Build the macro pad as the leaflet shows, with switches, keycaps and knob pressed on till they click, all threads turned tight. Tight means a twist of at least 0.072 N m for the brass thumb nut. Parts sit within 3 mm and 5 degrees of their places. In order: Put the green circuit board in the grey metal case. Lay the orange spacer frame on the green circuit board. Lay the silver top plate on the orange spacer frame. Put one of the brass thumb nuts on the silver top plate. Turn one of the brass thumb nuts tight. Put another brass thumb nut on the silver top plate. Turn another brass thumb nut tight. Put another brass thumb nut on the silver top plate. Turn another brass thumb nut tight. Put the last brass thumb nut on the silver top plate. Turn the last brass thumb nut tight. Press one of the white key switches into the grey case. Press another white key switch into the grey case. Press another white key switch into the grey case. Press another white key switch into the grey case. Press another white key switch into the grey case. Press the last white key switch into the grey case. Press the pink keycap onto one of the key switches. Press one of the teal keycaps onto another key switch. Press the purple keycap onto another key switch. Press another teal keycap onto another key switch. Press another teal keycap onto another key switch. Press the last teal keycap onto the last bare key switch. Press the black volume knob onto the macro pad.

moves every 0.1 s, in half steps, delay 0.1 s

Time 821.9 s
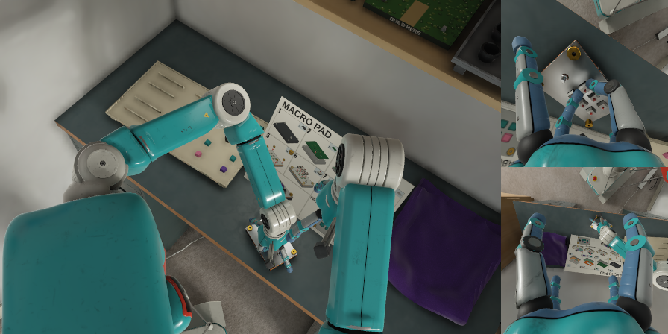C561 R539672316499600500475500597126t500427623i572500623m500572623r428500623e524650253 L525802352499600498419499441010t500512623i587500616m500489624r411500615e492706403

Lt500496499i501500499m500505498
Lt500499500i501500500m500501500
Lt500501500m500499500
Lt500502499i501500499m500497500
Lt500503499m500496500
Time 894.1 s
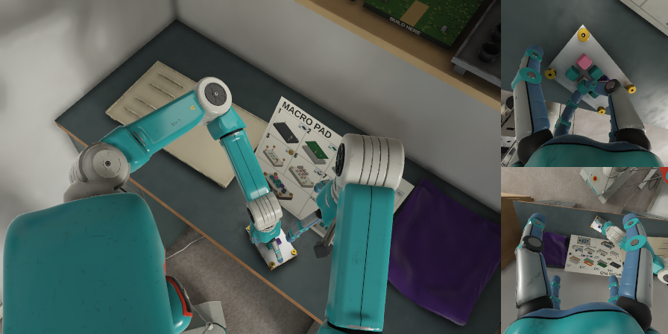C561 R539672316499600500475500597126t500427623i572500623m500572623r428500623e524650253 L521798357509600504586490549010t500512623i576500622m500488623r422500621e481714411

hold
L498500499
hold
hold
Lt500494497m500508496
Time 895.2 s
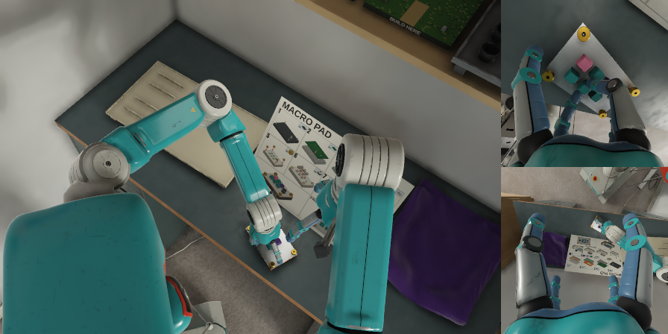C561 R539672316499600500475500597126t500427623i572500623m500572623r428500623e524650253 L521800357509600504586490549014t500513622i576500622m500486623r422500621e481715411

L500498500
Lt500504501
hold
Lt500504501
Lt500505502
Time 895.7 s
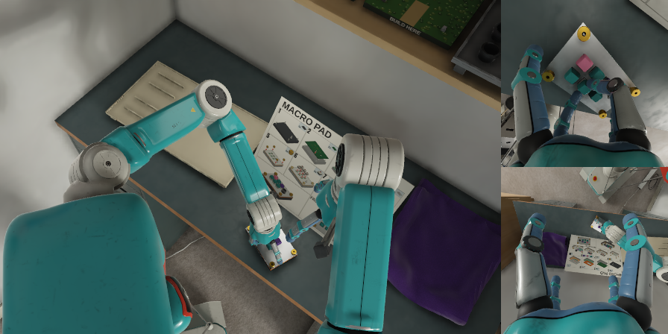C561 R539672316499600500475500597126t500427623i572500623m500572623r428500623e524650253 L521800357509600504586490549015t500514622i576500622m500485623r422500621e481715410

L500494500
L500488500
L505484504499500504500t500508502i508500496m500497500r493500496
L510482507493500515500t500508501i512500494m500496500r489500493e508480501
L512486508491500516500t500508501i512500493r489500493e509482499
Lt500502500i511500492r489500492
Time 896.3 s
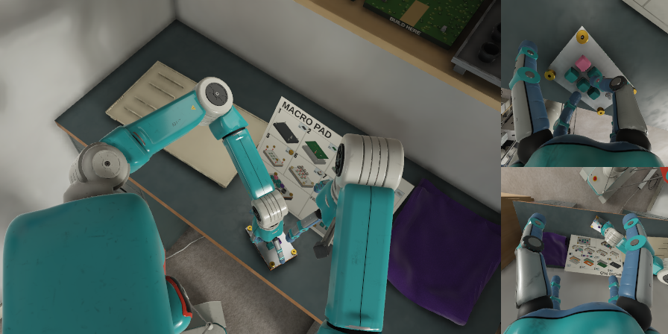C561 R539672316499600500475500597126t500427623i572500623m500572623r428500623e524650253 L523797358503600501587497550025t500521623i584500618m500483623r415500617e482713411

Lt500497500i509500493r491500493
Li508500494
Lr496500497
hold
Li501500499r499500499
hold
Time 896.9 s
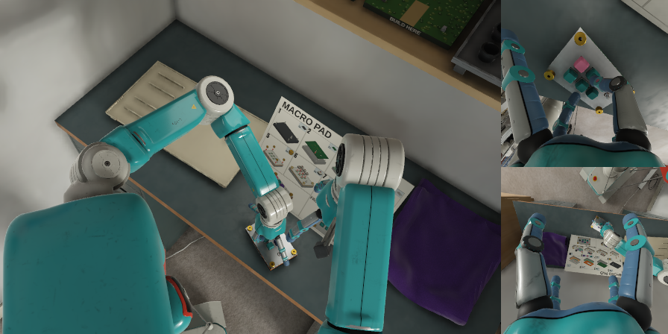C561 R539672316499600500475500597126t500427623i572500623m500572623r428500623e524650253 L523797358501600500587500550025t500519624i596500609m500481623r404500609e483712411

hold
L493498496t500494499m500504500
L489496494
Lt500494500m500504500
Lt500496500m500505500
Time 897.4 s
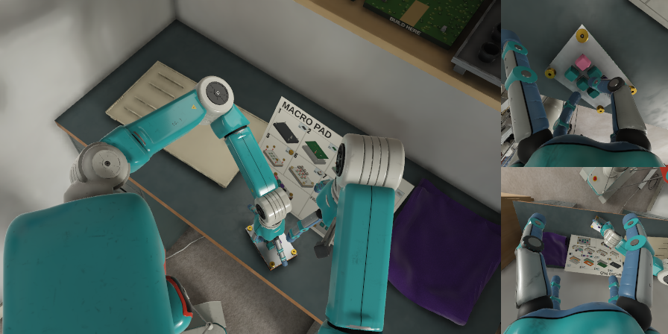C561 R539672316499600500475500597126t500427623i572500623m500572623r428500623e524650253 L522797358501600500587500550017t500514623i595500610m500484623r407500611e482712411

L499498497t500496500m500505500
Lt500495500m500505500
L498498499t500495500m500505500
Lt500495500m500505500
Lt500495500m500505500
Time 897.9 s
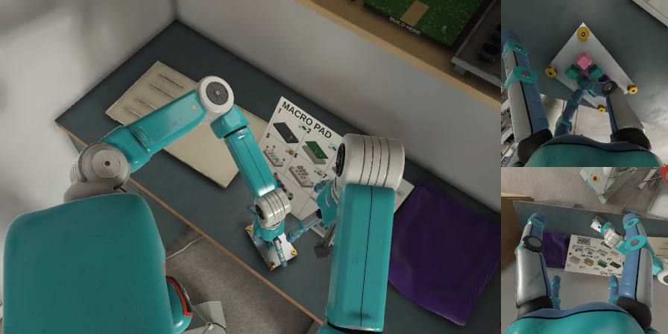C561 R539672316499600500475500597126t500427623i572500623m500572623r428500623e524650253 L522797357501600500587500550005t500508623i595500610m500490623r407500611e482712411

L498500499t500496500m500505500
L498502499t500498499i501500499m500504498
L498502499t500494496i499500500m500510494r498500498
L500502500500498500500t500489493i497500502m500516490r501500501
L500500500499494502500t500488493i495500504m500517489r504500503
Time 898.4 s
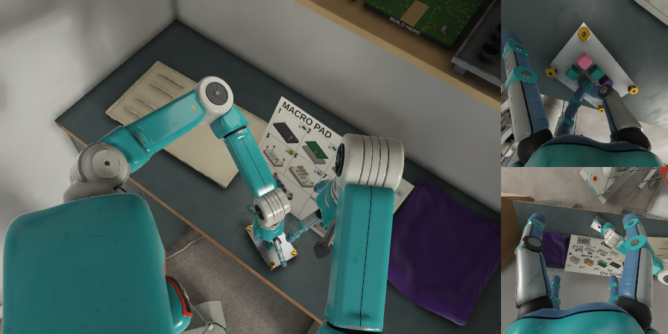C561 R539672316499600500475500597126t500427623i572500623m500572623r428500623e524650253 L522797358501600500587500550000t500504623i593500611m500495623r407500612e482712411

L498500499i495500504r505500504
L498502499i497500502r505500504
L498508499i498500501r505500503
L497514501i498500501r503500502
L497520501i496500502r502500501
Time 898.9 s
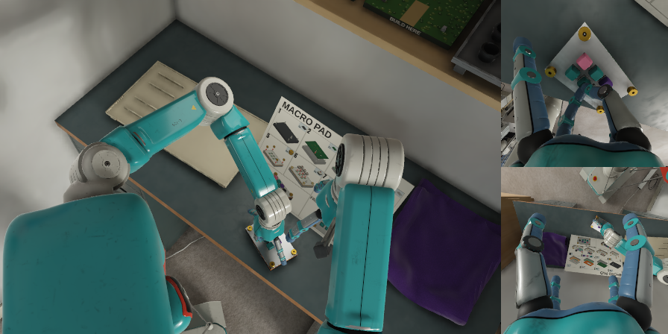C561 R539672316499600500475500597126t500427623i572500623m500572623r428500623e524650253 L522797357500600499586500552000t500503622i586500617m500495622r413500616e483713410

L496524501i495500503r504500502
Li495500503
L494522500i495500503m500516491r504500502
Lr505500502
Li498500501r505500502
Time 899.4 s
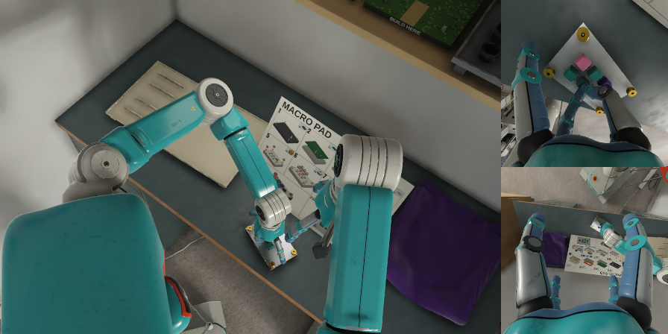C561 R539672316499600500475500597126t500427623i572500623m500572623r428500623e524650253 L522798357501600500586499552000t500503622i580500620m500495622r419500619e483713410

Lr505500502
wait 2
Li499500500
L494516500t500491494i500500499m500515491r499500500
L494500500t500500498i507500496m500505496r493500497
L493482502t500512500i514500492m500490500r487500493
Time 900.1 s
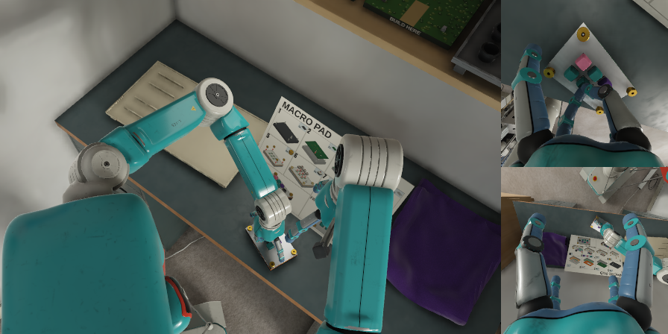C561 R539672316499600500475500597126t500427623i572500623m500572623r428500623e524650253 L522798357500600500586500552000t500503622i577500621m500495622r424500621e483713410

L494466505500502500500t500517501i512500493m500484501r485500491
L486458512501506498500i511500492m500484502r487500491
L461458536500508500500r491500493
L436464562500512500500i506500495
L418478581500514500500r497500497
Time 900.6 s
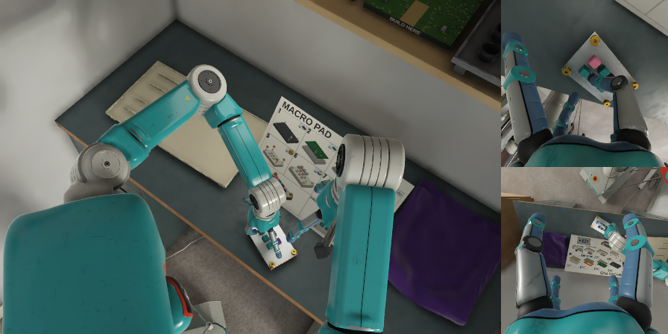C561 R539672316499600500475500597126t500427623i572500623m500572623r428500623e524650253 L516789363500600500588500548027t500520623i593500611m500480623r407500611e478708415

L409492589500514500500r497500497e405458554
L406496592500514500500r497500497e399452546
L408498592499514502500
L411498596499516502500
L418498600500516500500
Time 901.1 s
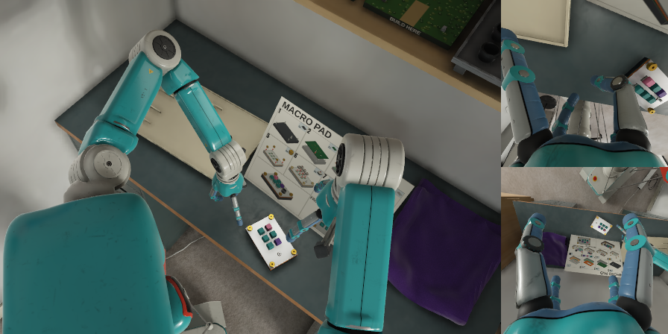C561 R539672316499600500475500597126t500427623i572500623m500572623r428500623e524650253 L492788387500600500593500536029t500521623i596500608m500479623r406500611e452695429

L428498609502514501500
L446498611500514500500
L468498607500514500500
L487498593499512502500
L502498574499510502500
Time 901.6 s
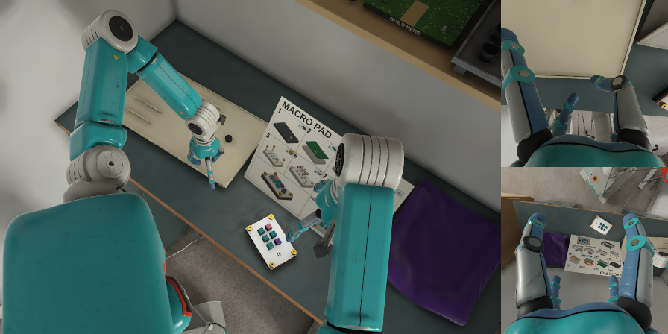C561 R539672316499600500475500597126t500427623i572500623m500572623r428500623e524650253 L478788416501600500597500523029t500521623i596500608m500479623r406500611e429684431

L515496566500508500500
L525498573502508501500
L535498576502510501500
L542498566500510500500e533514502
L544498547500508500500e537514501
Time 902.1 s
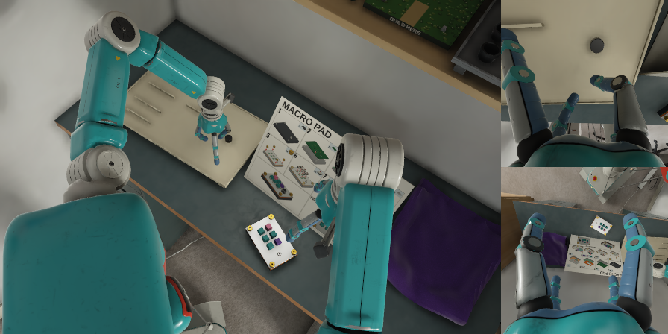C561 R539672316499600500475500597126t500427623i572500623m500572623r428500623e524650253 L484788435500600500599500515029t500521623i596500608m500479623r406500611e430684431

L542498526501506498500
L536504511501504498500
L528512505
L518516502500502500500
hold
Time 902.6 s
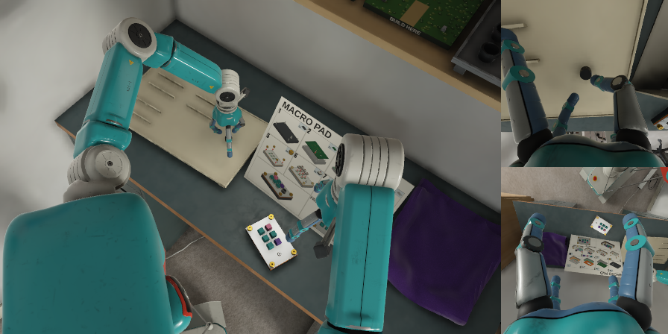C561 R539672316499600500475500597126t500427623i572500623m500572623r428500623e524650253 L494790441500600500599500511029t500521623i596500608m500479623r406500611e440690431

L500500500
hold
hold
hold
L499510502
L497522501
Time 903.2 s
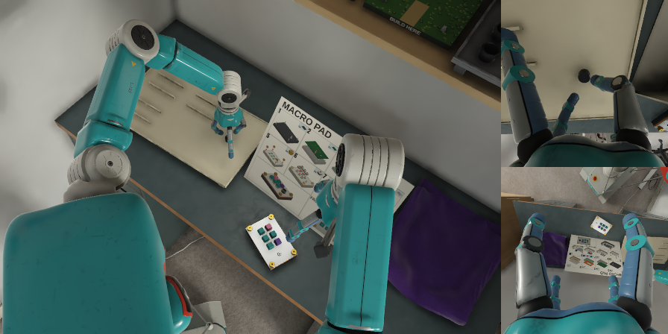C561 R539672316499600500475500597126t500427623i572500623m500572623r428500623e524650253 L495791441500600500599500511029t500521623i596500608m500479623r406500611e440690431

L498532499
L500534500502500501500
L498530499
L498520499
L498510499
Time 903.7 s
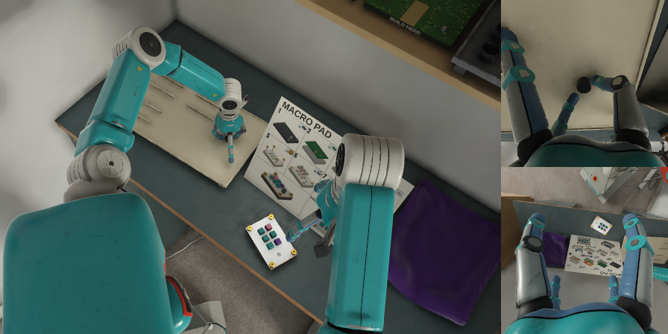C561 R539672316499600500475500597126t500427623i572500623m500572623r428500623e524650253 L495799441500600500599500511029t500521623i596500608m500479623r406500611e443695431

hold
hold
Lt500495500m500504500r497500498
Lm500505500
Lt500495500m500505500
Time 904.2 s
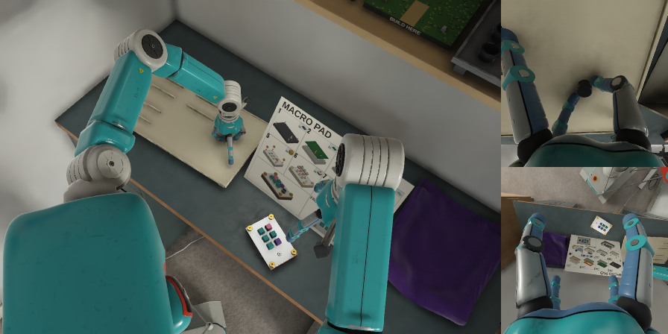C561 R539672316499600500475500597126t500427623i572500623m500572623r428500623e524650253 L495801441500600501599500511025t500519623i596500608m500480623r405500610e444696431

Lt500495500m500505500
Lt500495500m500506500
Lt500497499m500505498
Lt500494496i498500502m500511494r503500503
Lt500489493i495500504m500517490r505500504
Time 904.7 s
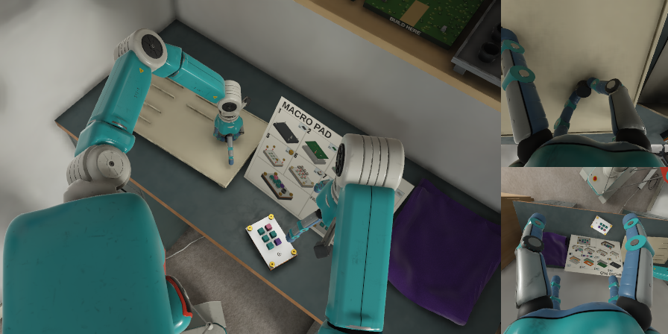C561 R539672316499600500475500597126t500427623i572500623m500572623r428500623e524650253 L495800441500600501599500511018t500515624i596500609m500484624r404500609e444696431

L498496499i493500505r505500504
L498488499t500488494i494500504m500516492r505500504
L500478500i495500504r505500504
L500474500i494500504r505500504
L498476499r506500504
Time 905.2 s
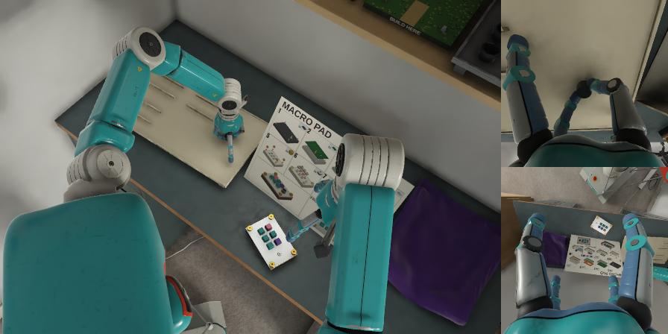C561 R539672316499600500475500597126t500427623i572500623m500572623r428500623e524650253 L495798441500600501599500511016t500514623i589500615m500485623r411500615e443695431

L498484499i494500504r505500503
Li494500503
Li494500503r504500502
Lr505500502
L498494499i495500502r505500502
L494484500r505500502
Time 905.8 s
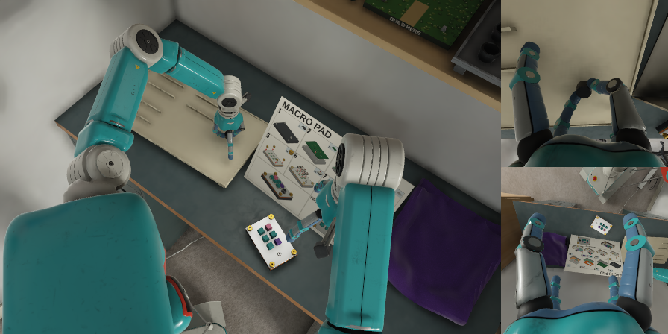C561 R539672316499600500475500597126t500427623i572500623m500572623r428500623e524650253 L495795441500600501599500511016t500514623i579500620m500485623r419500619e442693431

L488474498
L476476497
L464484493
L456492480
L455496463
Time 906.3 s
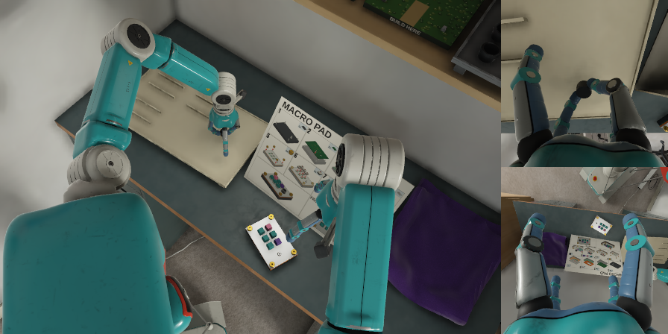C561 R539672316499600500475500597126t500427623i572500623m500572623r428500623e524650253 L490791440500600501599500511016t500514623i575500622m500485623r424500621e437689431

L456498440
L458498422
L465498424
L477498434
L490498432
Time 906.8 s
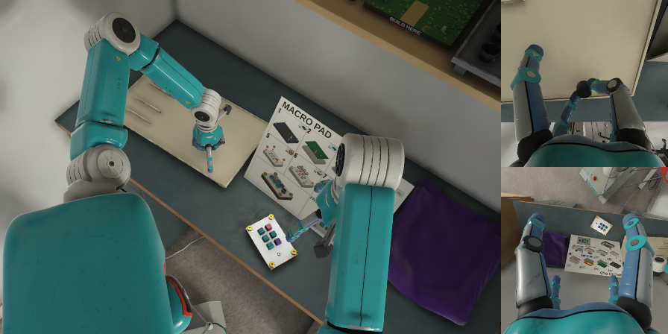C561 R539672316499600500475500597126t500427623i572500623m500572623r428500623e524650253 L479791424500600501599500511016t500514623i575500622m500485623r424500621e430685431

L503498417
L523498400e546520502
L544498388500502500500
L563496388
L574498393
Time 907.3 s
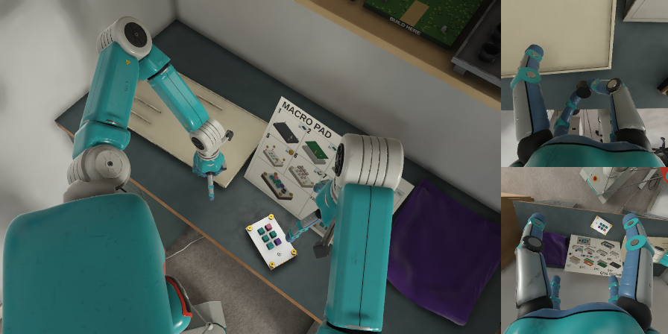C561 R539672316499600500475500597126t500427623i572500623m500572623r428500623e524650253 L485791398500600500600500510016t500514623i575500622m500485623r424500621e443692431

L580498399
L586498401
L588498406e607540454
L592498408e606532443
L592498409e598530437
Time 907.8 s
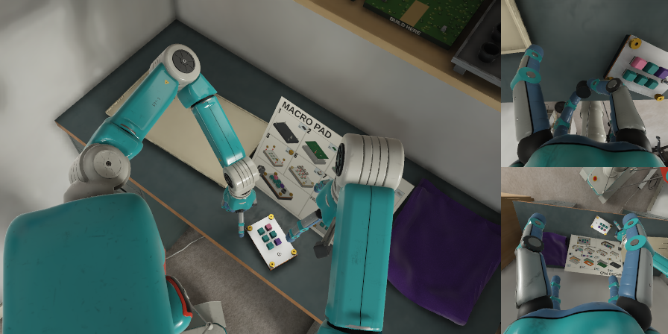C561 R539672316499600500475500597126t500427623i572500623m500572623r428500623e524650253 L505791374499600500600501510016t500514623i575500622m500485623r424500621e466703424

L590498409e592530428
L584502413501502498500e580528427
L574508425e567524427
L550516449
L525520474
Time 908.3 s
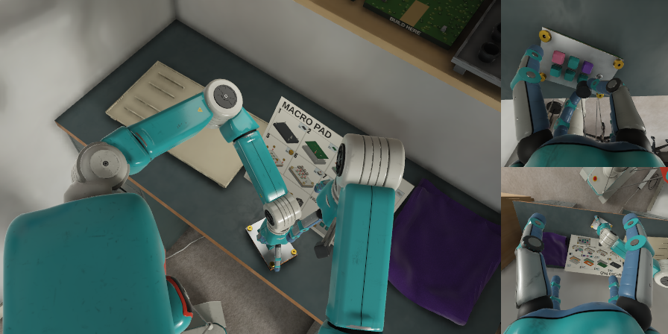C561 R539672316499600500475500597126t500427623i572500623m500572623r428500623e524650253 L528792351499600501600500509016t500514623i575500622m500485623r424500621e489710404

L507512490
hold
L498498499
hold
hold
hold
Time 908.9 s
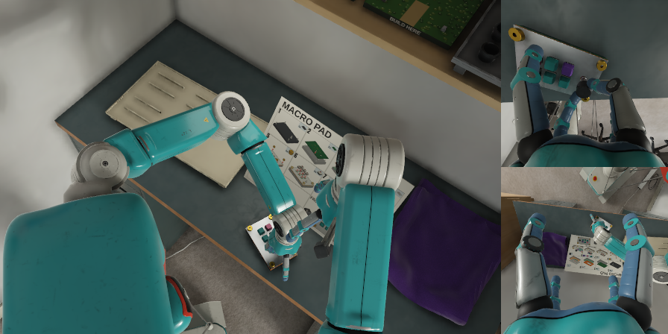C561 R539672316499600500475500597126t500427623i572500623m500572623r428500623e524650253 L532796347500600500600500509016t500514623i575500622m500485623r424500621e492713400

hold
L497508501
L496518501
L496522499
L498518499
L498510499498500499500
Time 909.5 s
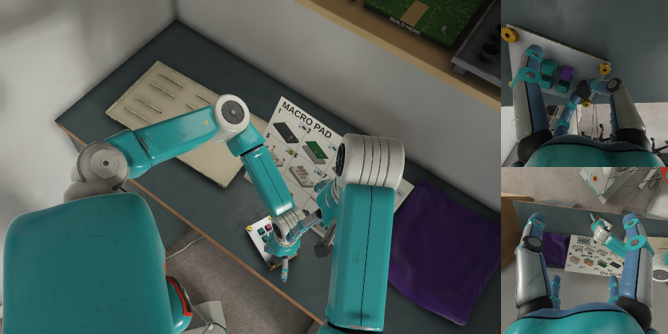C561 R539672316499600500475500597126t500427623i572500623m500572623r428500623e524650253 L531799347500600501600500509016t500514623i575500622m500485623r424500621e492715400

hold
hold
hold
Lt500491496m500513494
Lt500497499m500504498
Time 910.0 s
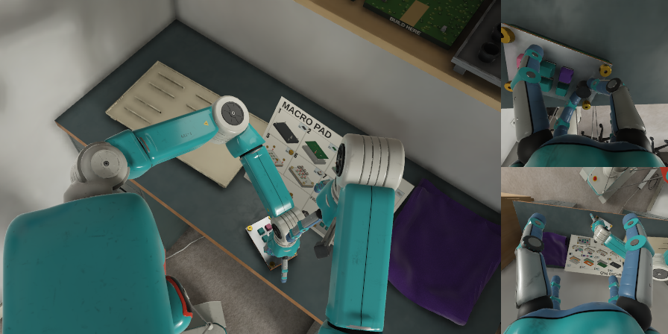C561 R539672316499600500475500597126t500427623i572500623m500572623r428500623e524650253 L531801347500600500600500509016t500514623i575500622m500485623r424500621e492716400

Lt500501500m500499500
Lt500502500m500498500
Lt500503500m500497500
Lt500504500m500496500
Li503500499m500497500r497500499
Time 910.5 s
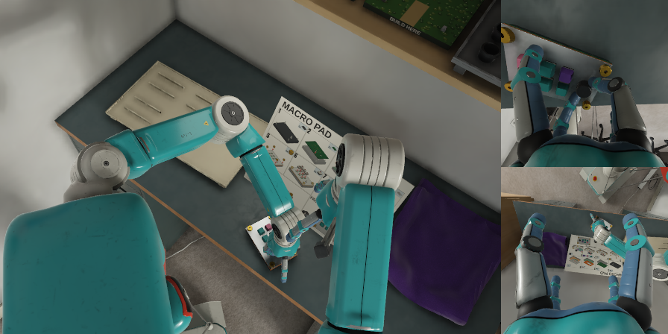C561 R539672316499600500475500597126t500427623i572500623m500572623r428500623e524650253 L531801347500600500600500509023t500518624i575500622m500481623r424500621e492716400

Li512500494r489500494
Li514500492r486500492
Li513500492r487500491
Li510500492r491500493
Li508500494r493500495
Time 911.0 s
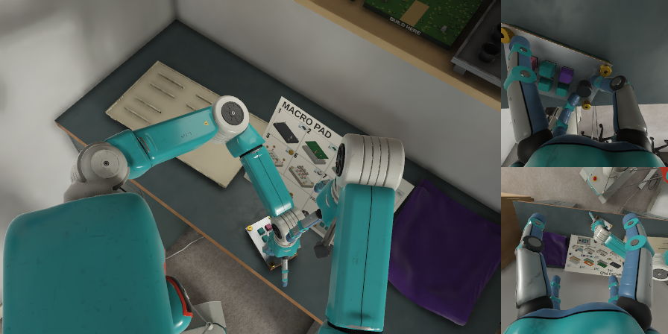C561 R539672316499600500475500597126t500427623i572500623m500572623r428500623e524650253 L531801347500600500600500509027t500520624i589500614m500480623r410500613e492716400

Lr496500497
L498496499r497500498
Li501500499
Lr498500498
Lr499500499
L500496500
L500494500r499500499
